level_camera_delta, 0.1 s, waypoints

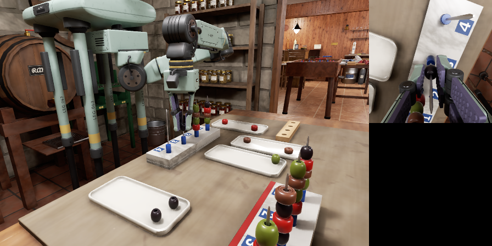R -10 189 619, 0 100 0, -96 0 29, 16. Base. Camera 291, -1 29 96, 100 3 0

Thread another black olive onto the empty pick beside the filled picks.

R500509500500500500498 B499500500
